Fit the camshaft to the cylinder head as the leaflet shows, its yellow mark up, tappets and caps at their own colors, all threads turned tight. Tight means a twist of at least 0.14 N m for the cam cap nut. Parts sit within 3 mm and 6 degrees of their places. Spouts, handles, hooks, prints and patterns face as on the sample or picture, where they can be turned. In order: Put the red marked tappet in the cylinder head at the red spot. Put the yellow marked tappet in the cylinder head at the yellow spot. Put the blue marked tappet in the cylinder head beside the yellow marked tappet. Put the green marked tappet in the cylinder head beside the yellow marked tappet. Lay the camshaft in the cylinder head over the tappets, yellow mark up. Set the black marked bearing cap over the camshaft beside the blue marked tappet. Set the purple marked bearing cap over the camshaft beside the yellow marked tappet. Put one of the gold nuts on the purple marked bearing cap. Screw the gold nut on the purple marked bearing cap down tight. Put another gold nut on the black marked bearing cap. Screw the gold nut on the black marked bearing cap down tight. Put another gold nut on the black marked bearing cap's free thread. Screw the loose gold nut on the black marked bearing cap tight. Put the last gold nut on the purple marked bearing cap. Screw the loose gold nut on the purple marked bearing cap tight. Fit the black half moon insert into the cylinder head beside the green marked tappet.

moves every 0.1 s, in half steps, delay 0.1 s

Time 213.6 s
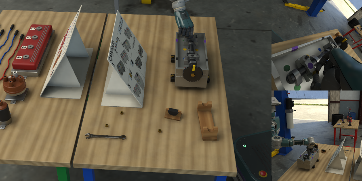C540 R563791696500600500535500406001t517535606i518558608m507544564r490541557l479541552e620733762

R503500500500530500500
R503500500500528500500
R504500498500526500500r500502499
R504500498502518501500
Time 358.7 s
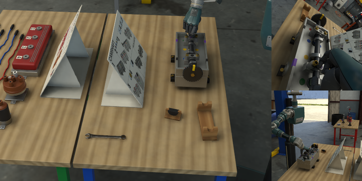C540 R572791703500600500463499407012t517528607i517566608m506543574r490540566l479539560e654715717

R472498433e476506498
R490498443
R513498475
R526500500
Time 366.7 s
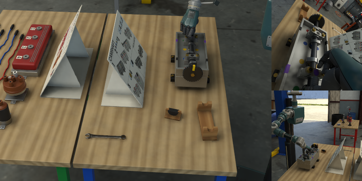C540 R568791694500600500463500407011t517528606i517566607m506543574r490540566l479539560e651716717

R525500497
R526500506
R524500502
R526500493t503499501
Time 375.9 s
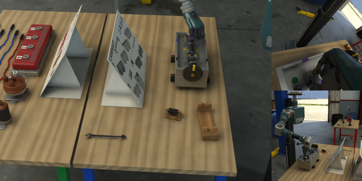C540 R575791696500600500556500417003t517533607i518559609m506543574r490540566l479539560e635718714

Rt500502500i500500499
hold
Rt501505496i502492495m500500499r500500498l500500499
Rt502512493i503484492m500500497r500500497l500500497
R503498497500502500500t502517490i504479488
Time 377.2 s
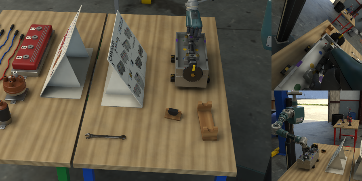C540 R575791696500600500506500400001t518534606i518558609m506544566r490540559l478540553e646717716

R501500498500532500500
R501500498500530500500m500501498r500501499l500501498
R501500498502526501500
R501500498502522501500
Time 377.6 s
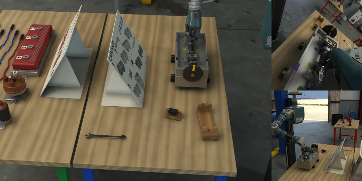C540 R575791696500600500484500401002t518534606i518558609m506544563r490542557l478542551e652716717

R501500498500514500500r500501499
hold
hold
R501500498500524500500
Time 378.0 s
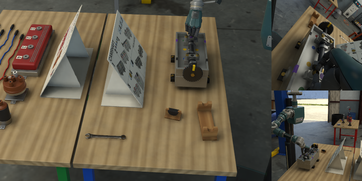C540 R575791696500600500478500402002t518534606i518558609m506545563r490542556l478542551e653715717

R501500498500548500500
R501500498502558501500
R501500498502556501500
R501500498500554500500
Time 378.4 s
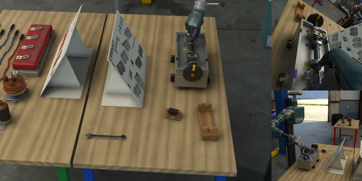C540 R575791696500600500445500417002t517534606i518558609m506545563r490542556l478542550e661713717

R501500498500550500500
R500500500500544500500
R501500498500540500500
R501500498500538500500
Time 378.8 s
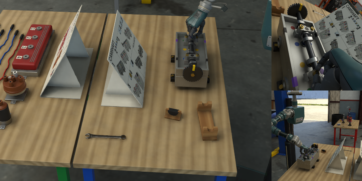C540 R575791696500600500421500439002t516534606i518558609m506545563r490542556l478542550e667710717

R501500498502536501500
R501500498502532501500e512484502
R500500500500530500500
R500500500500528500500
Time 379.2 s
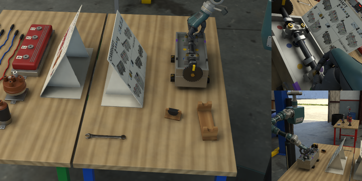C540 R575791696500600500409500459002t514534607i518558609m506545563r490542556l478542550e670707717

R500500500500524500500
R500500500500516500500
hold
Rt508519488r499501500
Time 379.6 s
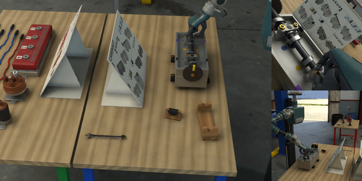C540 R575791696499600499405499470002t513534607i518558609m506545563r490542556l478542550e671706717

hold
Rt506515492i503485490
Rt502505497i501494497r501500500
Rt500499500i500501500r501499500
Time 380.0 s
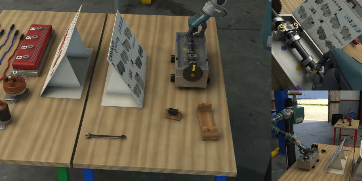C540 R575791696499600499405499470002t514534607i519558609m506545563r490543556l478542550e671706717

Rt500498500
Rt499497500i499502500
Rt499497501i499503500
Rt500494501i499508499m500500502r500500501l500499501
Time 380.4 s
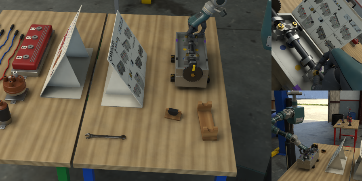C540 R575791697500600500404499470006t513531607i518560609m506545563r491542556l478542550e671706717

Rt502496500i499508499m500499506r500499502l501497503
Rt503498499i499505499r500498506l500499504
Rt503500499i500501499m500500506r499499504l500499503
Rm500500506r499499503l500499506
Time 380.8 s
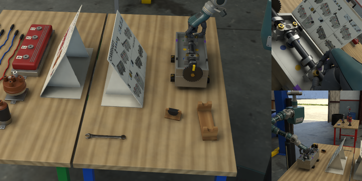C540 R575791697500600500405500470013t516527606i517567608m506544569r490540561l478540554e671706717

Rr500500502l501499504
Rt501501500m500500503r500500502l501500504
Rr500500502
Rm500500501r500500502
R501498496r500500502
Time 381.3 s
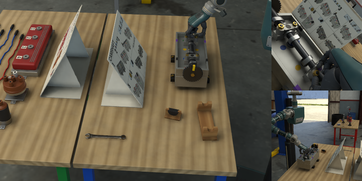C540 R575791697500600500405500470012t517528606i517567608m506544574r490540564l479539559e671706717

R503490497i500499500r500500502
R503480497
R501466496
R501456496
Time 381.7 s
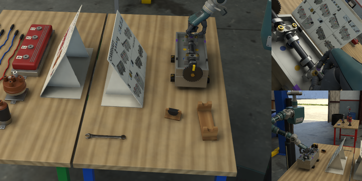C540 R575787697500600500405500470011t517528606i517566608m506543574r490540566l479539559e672705717

R501460496
R501472496
R501486496
R500494497
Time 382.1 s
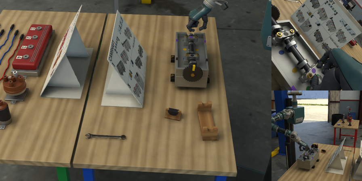C540 R575781697500600500405500470011t517528606i517566608m506543574r490540566l479539559e674703717

hold
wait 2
Rt501497504i499504506
Rt501487514i498516515
Rt500473517i497530516
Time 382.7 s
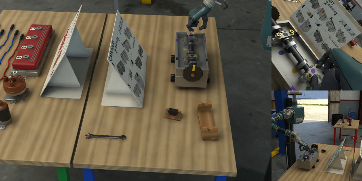C540 R575781697500600500405500470018t518524612i516572615m506543574r490540566l479539559e674703717

Rt499469513i499533509
Rt498474504
Rt498486499i501510498
Rt498493498
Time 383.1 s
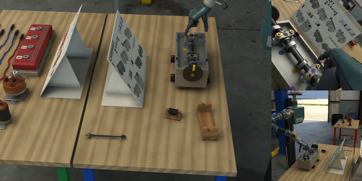C540 R575781697500600500405500470068t516491624i515604624m506543574r490540566l479539559e674703717

Ri500501500
hold
hold
hold
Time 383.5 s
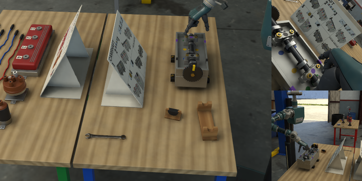C540 R575781697500600500405500470071t515488623i515606624m506543574r490540566l479539559e674703717

R497498487501498498500t500507501i500497501
R493496477501494498500t500513502i500492502
R487494456500488497500t500516501i500489501
R479492437500484497500t500513500i500488500
R472490418499480494500t500510500i500489500
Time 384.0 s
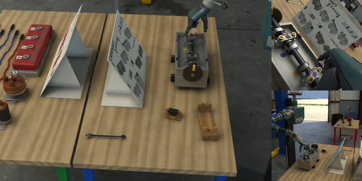C540 R573781691501600500406501465052t515502625i515595626m506543574r490540566l479539559e669705718

R466488403499474494500t500511500i500488500
R462488394499472494500t500514500i500487500e425528501
R462488394499472494500i500488500
R464488393498472493500t500499500i500499500
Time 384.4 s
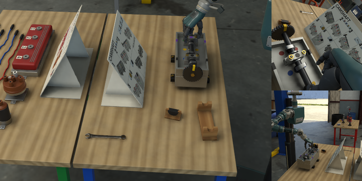C540 R565778671505600500415504448030t515517625i515580625m506543574r490540566l479539559e654712718

R465488391498472493500t501507499i501491499m500500499r500500499l500500499
R464488393499472494500t500499500i500498500m499500500r500500501l500499500
R464488393499472494500t500503500i500495500m500500501e399520472
R464488393499472494500t500508499i500492499m500500499r500500499l501500500
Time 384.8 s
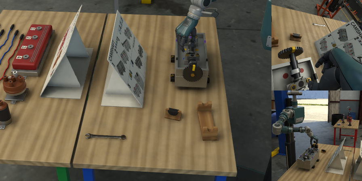C540 R558776649510599501427508432023t515520624i516574625m506543574r490540566l479539559e633718713

R464488393499472494500t501521495i502479495m500500497r500500497l501501498
R464488393498472493500t500503500i500497500m500501500r500500499l500501500
R462488394498472493500t499493501i499507501m500500502r500500501l500500501
R461488393499472494500i498512503m500500502
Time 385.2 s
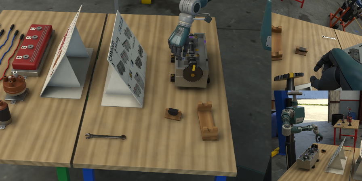C540 R550773626515599502444510418007t516531623i516563624m506544573r490540565l479539558e611721702

R462490392499472494500i499506501e406500426
R464498393499474494500e412500418
R464512398499474494500e424506412
R471544415498478496500
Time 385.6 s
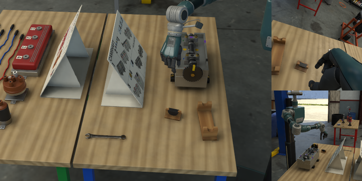C540 R542772604519598505462512408021t515522624i515572625m506543574r490540566l479539560e592722684

R479574437498484499500
R489596466498490499500
R496602486500496500500
R501592498
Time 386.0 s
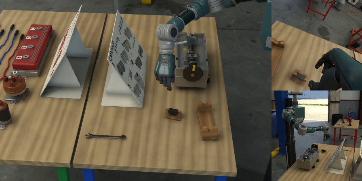C540 R538788593521598507472512405021t514521624i515572625m506543574r490540566l479539560e589731672

R503574500
R501552498
R501532498
R501514498
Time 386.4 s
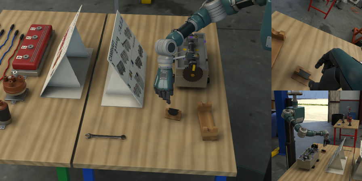C540 R538803593520598507472512405021t514521624i515572625m506543574r490540566l479539560e591737669

hold
hold
hold
hold
R500508497e495496496
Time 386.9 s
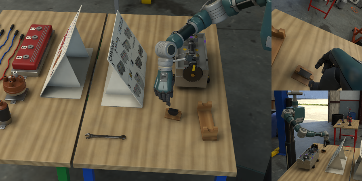C540 R538804593520598507472512405021t514521624i515572625m506543574r490540566l479539560e591737669

R501518496
R499534494500502500500
R499546494
R501548496500502500500
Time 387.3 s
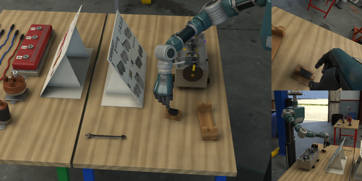C540 R538810592520598506471512405021t514521624i515572625m506543574r490540566l479539560e591739667

R503540497
R501532498
R500522500
R501512498
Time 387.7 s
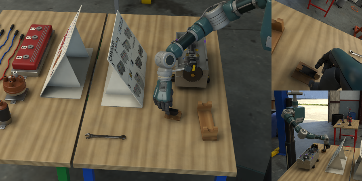C540 R538818592521598506471512405021t514521624i515572625m506543574r490540566l479539560e592742663

hold
hold
Rt501503500i500497500
Rt500508500i500491500
Rt500512500i500488500
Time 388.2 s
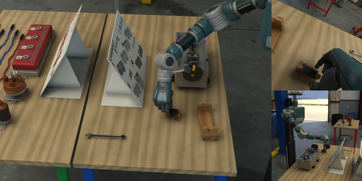C540 R538818592520598506471512405017t515524624i515569626m506543574r490540566l479539560e592743663

Rt500508500i500494500
Rt501504499i501495498m500500499l500500499
Rt501508498i502491497m500500497r500500497l500500498
Rt501513496i502486495l501500497
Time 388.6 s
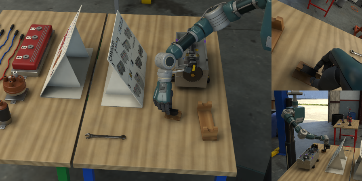C540 R538818592520598506471512405007t515531624i516562625m506544573r490540565l479539559e592743663

Rm500500497r500500497
Rt501513496m500500497r500500497l501501497
Rm500500497r500500497
Rm500500497r500500497l500500498
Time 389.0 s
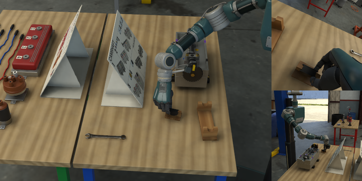C540 R538818592520598506471512405006t515532624i515561625m506544569r490540561l479540555e592743663

Rm500500497r500500497l500500498
hold
R501498498m500500497r500501497l500501498
R501490498
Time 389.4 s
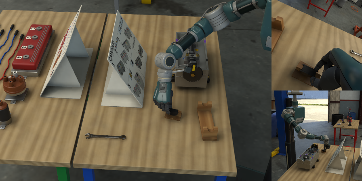C540 R538818592520598506471512405006t515532624i515561625m506544566r490540558l479540553e592743663

R501482498m500500497l500501498
R501474498
R501466498m500501498r499501499l500501499
R503452497
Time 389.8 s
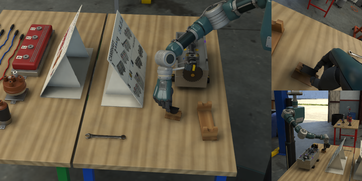C540 R538813592520598506471512405006t515532624i515561625m506544563r490541557l478541551e592741666

R502440501500504500500e491470526
R500434526500518500500r500502499
R497438554500534500500
R496452577498546499500
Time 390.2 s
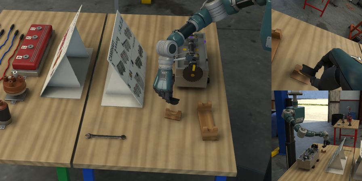C540 R537800598520598504459512410006t515532624i515561625m506545563r490543556l478542551e593735676

R496468590497554500500
R495478594497558500500
R497478593498560499500
R495478591498560499500
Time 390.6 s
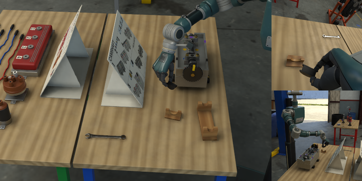C540 R536794618520598493426511434006t515532624i515561625m506545563r490543555l478542551e605732691

R495478591498558499500
R498478591497558500500
R502478589497558500500e557486544
R508478589500558500500e556486538
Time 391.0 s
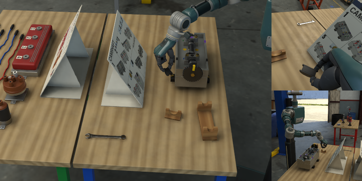C540 R535790637515597483405510470006t515532624i515561625m506545563r490543555l478542551e617730702

R512478587500560500500e557488534
R519478585500560500500
R523478583499558502500
R527478581499558502500
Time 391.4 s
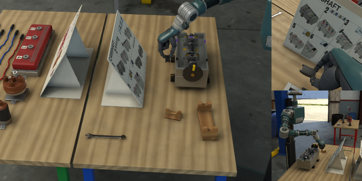C540 R538785656506597478401509513006t515532624i515561625m506545563r490543555l478542551e630727708

R531478579499558502500
R538478577499560502500
R542478575499560502500
R546478574500558500500e550480518
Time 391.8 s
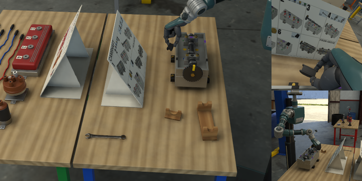C540 R545781673495597476416509553006t515532624i515561625m506545563r490543555l478542551e642726712

R551478573500558500500e549476516
R557478570499558502500
R560478569499558502500
R561478568500558503500
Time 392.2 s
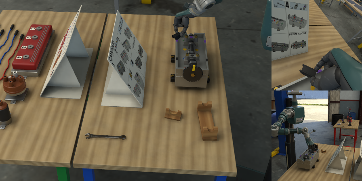C540 R556776689485597480445509583006t515532624i515561625m506545563r490543555l478542551e653721715

R561478568502560501500
R561480568500560500500
R559486566499558502500
R555512563499552502500
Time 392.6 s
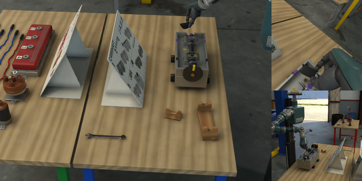C540 R568773705476596488485509598006t515532624i515561625m506545563r490543555l478542551e661717716

R547544554500544500500
R529562531500528500500e508508496
R512566510502512501500e498514496
R503550500
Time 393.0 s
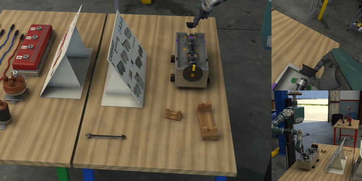C540 R575784713473596493507509599006t515532624i515561625m506545563r490543555l478542551e664718716

R501532496501500498500
R501512498
hold
hold
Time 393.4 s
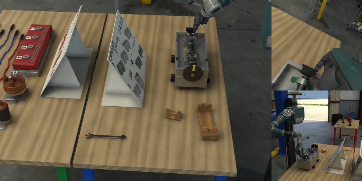C540 R575788713474596494507509599006t515532624i515561625m506545563r490543555l478542551e663720715

R501498496
hold
hold
R500498497
hold
hold
R500498497
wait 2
R501504498500502500500
R503510503
